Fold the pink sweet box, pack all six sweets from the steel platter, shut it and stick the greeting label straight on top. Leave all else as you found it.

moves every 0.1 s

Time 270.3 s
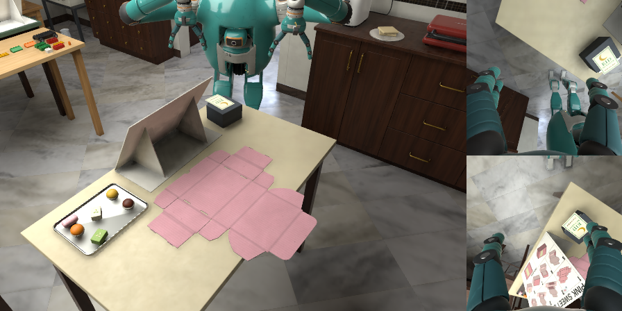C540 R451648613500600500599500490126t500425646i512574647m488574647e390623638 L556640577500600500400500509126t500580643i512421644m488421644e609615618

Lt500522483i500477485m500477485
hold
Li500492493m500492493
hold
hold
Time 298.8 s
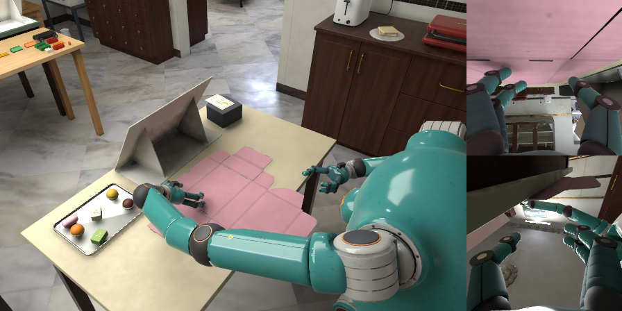C540 R573711473416480449553493415068t500454646i512539647m488539647e681688474 L463714461543561567419494558077t500547645i512441645m488464647e487661369

Rt500504500i500495500m500495500 Lt500498500m500505500
Rt500504500i500495500m500495500 Lt500498500m500505500
Rt500505500i500495500m500495500 Lt500497500m500505500
Rt500505500i500495500m500495500 Lt500497500m500505500
Rt500505500i500495500m500495500 Lt500495500m500505500
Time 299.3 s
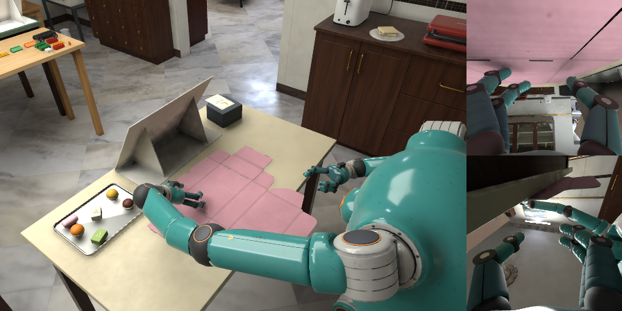C540 R573711473416480449553493415054t500460646i512532647m488532647e681688474 L463714461543561567419493558071t500544645i512441645m488471647e487661369

Rt500505500i500495500m500495500 Lt500495500i500504502m500505500
Rt500505500i500495500m500495500 Lt500495500m500505500
Rt500505500i500495500m500495500 Lt500495500m500505500
Rt500506500i500495500m500495500 Lt500495500m500505500
Rt500506500i500495500m500495500 Lt500495500m500505500
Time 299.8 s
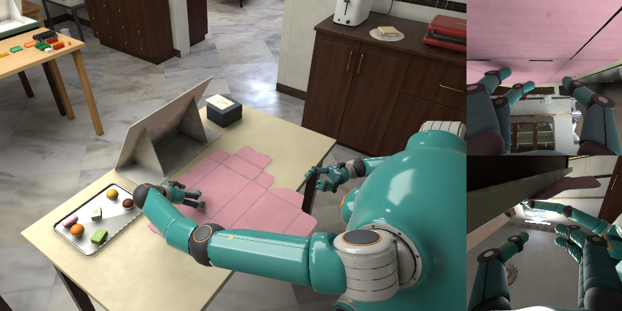C540 R573711473416480449553493415040t500468646i512525647m488525647e681688474 L463714461543561567419493558060t500537645i512441645m488478647e487661369

Rt500506500i500495500m500495500 Lt500495500m500505500
Rt500506500i500495500m500495500 Lt500495500m500505500
Rt500506500i500495500m500495500 Lt500495500m500505500
Rt500506500i500495500m500495500 Lt500495500m500505500
Rt500506500i500495500m500495500 Lt500495500m500505500
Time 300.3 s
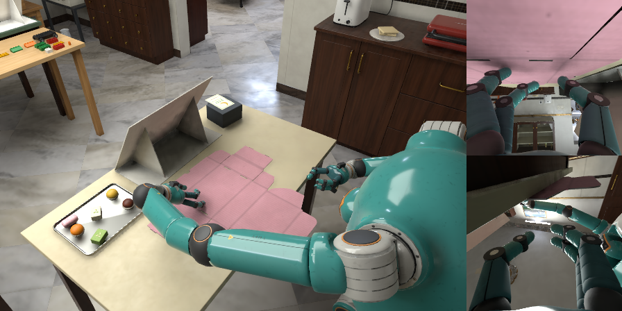C540 R573711473416480449553493415025t500476646i512518647m488518647e681688474 L463714461543561567419493558050t500530645i512441645m488484647e487661369

Rt500506500i500495500m500495500 Lt500495500m500505500
Rt500506500i500495500m500495500 Lt500495500m500505500
Rt500506500i500495500m500495500 Lt500495500m500505500
Rt500506500i500495500m500495500 Lt500495500m500506500
Rt500506500i500494500m500494500 Lt500495500i500504501m500505500
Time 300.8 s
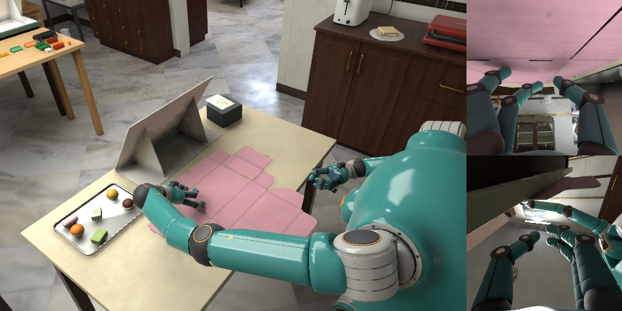C540 R573711473416480449553493415008t500486646i512511647m488511647e681688474 L463714461543561567419493558038t500522645i512441645m488492647e487661369

Rt500506500i500494500m500494500 Lt500495500
Rt500506500i500495500m500495500 Lt500495500
Rt500504499i500499499m500499499 Lt500495500
Rt500510495i500492496m500492496 Lt500496500
Rt500520489i500483492m500483492 Lt500496500
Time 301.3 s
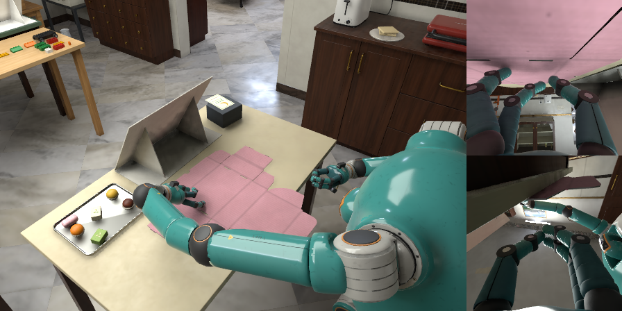C540 R573711473416480449553493415000t500494645i512504646m488504646e681688474 L463714461543561567419493558029t500515645i512441645m488495647e487661369

Rt500528481i500476487m500476487 Lt500496500
Rt500527481i500477487m500477487 Lt500496500
Ri500479487m500479487 Lt500496500
Rt500521485i500483489m500483489 Lt500496500
Rt500521486 Lt500496500
